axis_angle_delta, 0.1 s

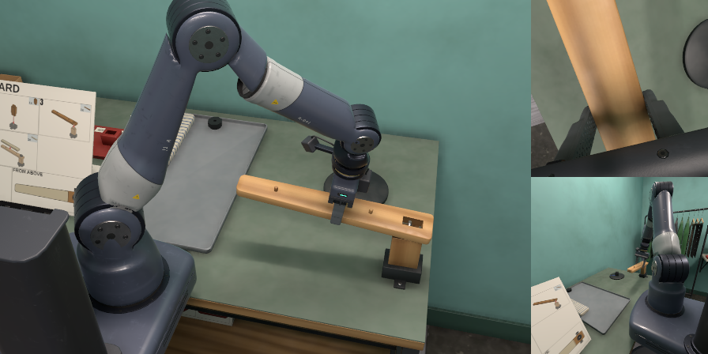R 305 -363 165, 15 12 -98, 99 0 15, 54. Base. Camera -606 -467 1008, 74 21 -64, 25 -97 -2

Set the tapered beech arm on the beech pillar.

position: 0.3 0.1 -0.1; rotation: 0.02 0.98 0.20 4.3; gripper: 4.5
base: 0.0 0.0 0.0
